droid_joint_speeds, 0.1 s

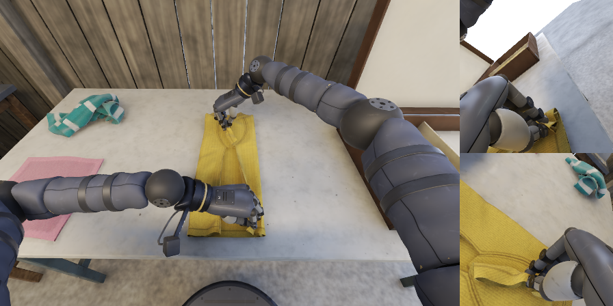R joints 86 9 -91 45 121 -66 -62, 646 13 37, 0 0 -100, 0 100 0, 0, tips 14 41 125, 21 51 126, 2 48 125, -13 47 122, -28 49 109. L joints 59 42 -83 133 68 -33 -4, 306 -53 27, -1 -42 -91, 0 91 -42, 0, tips 14 -38 125, 22 -50 125, 4 -49 126, -13 -47 121, -28 -49 109. Torso joints 554. Base. Head 0 49. Camera 128 0 483, 66 0 -75, 0 -100 0

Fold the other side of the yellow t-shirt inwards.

[-0.05, -0.09, 0.00, -0.09, -0.03, 0.03, -0.02, 1.00, -0.030, -0.190, 0.120, 0.020, 0.160, 0.080, -0.010, 0.090, 0.030, -0.010, 0.077, 0.010, -0.010, 0.060, 0.010, 0.12, -0.11, 0.02, 0.02, -0.08, -0.33, 0.24, 1.00, -0.030, 0.170, 0.110, 0.020, -0.150, 0.070, -0.010, -0.110, 0.040, -0.010, -0.080, 0.010, -0.021, -0.062, 0.010, 0.000, 0.000, 0.000, 0.00, 0.00, 0.00]
